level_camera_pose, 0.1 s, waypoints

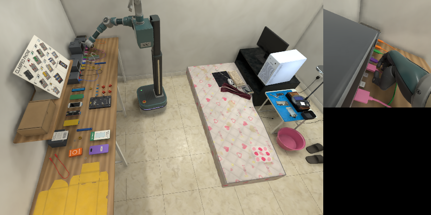R -910 1283 1878, -34 93 14, -7 -17 98, 4, tips 17 33 107, 18 61 108, 6 43 74, -10 40 66, -22 39 59. Base. Camera 1305, -1 80 60, 100 1 0
R273821720466593514493483598004t500500500i500500500m500500500r500500500l500500500 B500500500

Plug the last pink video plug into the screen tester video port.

R273819719466593512493485599016t502492501i500502500m500500499l501501499
